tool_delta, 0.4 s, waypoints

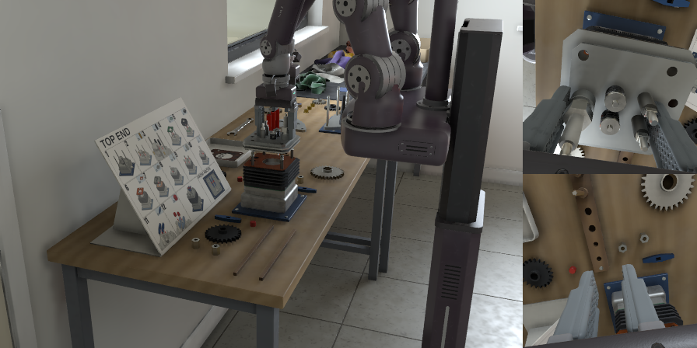R 60 472 1755, 0 100 0, 94 0 -34, 26. L 40 482 1538, 1 100 -1, -94 1 34, 77. Base. Camera 694, 0 36 93, 100 0 0

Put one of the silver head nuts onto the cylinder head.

R493503528501500473500 L499500504500499500490 B500500500
